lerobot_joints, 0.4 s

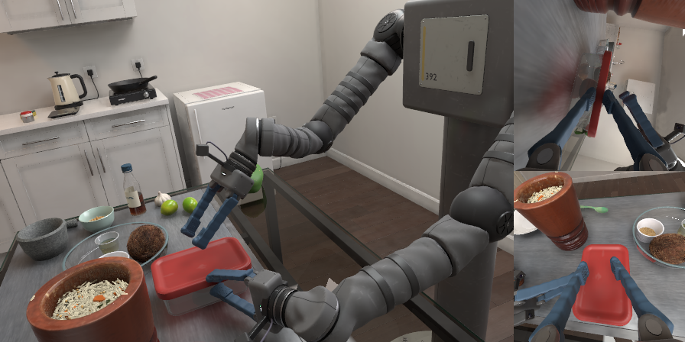R joints 43 8 -40 84 34 -84 -125, 738 -41 142, 73 14 -67, 18 -98 0, 45. L joints 38 3 -4 43 -108 71 -26, 727 38 66, 47 -88 -13, 5 -12 99, 15. Camera 831 674 546, -30 -88 -37, -92 37 -13
{"right_j1.pos": 43.2, "right_j2.pos": 8.0, "right_j3.pos": -39.6, "right_j4.pos": 84.1, "right_j5.pos": 34.1, "right_j6.pos": -83.9, "right_j7.pos": -125.3, "right_grip.pos": 37, "left_j1.pos": 37.5, "left_j2.pos": 3.0, "left_j3.pos": -4.4, "left_j4.pos": 43.4, "left_j5.pos": -108.1, "left_j6.pos": 71.1, "left_j7.pos": -26.5, "left_grip.pos": 12}

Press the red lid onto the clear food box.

{"right_j1.pos": 41.0, "right_j2.pos": 8.8, "right_j3.pos": -42.7, "right_j4.pos": 79.5, "right_j5.pos": 29.4, "right_j6.pos": -74.8, "right_j7.pos": -126.0, "right_grip.pos": 37, "left_j1.pos": 37.6, "left_j2.pos": 3.0, "left_j3.pos": -4.3, "left_j4.pos": 42.9, "left_j5.pos": -107.9, "left_j6.pos": 71.2, "left_j7.pos": -26.9, "left_grip.pos": 10}
